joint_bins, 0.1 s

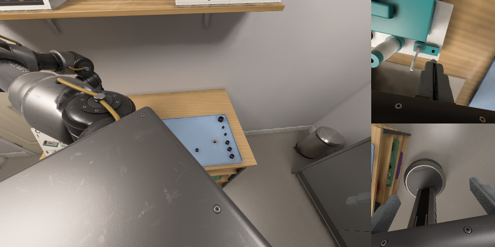R joints 125 33 -105 130 -74 25 -173, 408 -206 412, 0 0 -100, 0 -100 0, 110. L joints 73 120 -108 99 -57 3 -53, 73 713 180, 0 0 -100, 85 -52 0, 4. Torso joints 916. Base. Head 52 54. Camera 96 58 752, 37 46 -81, 78 -62 0

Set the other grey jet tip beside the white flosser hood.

128 128 128 128 128 128 128 255 135 126 119 125 130 126 126 0 128 128 128 128 128 128
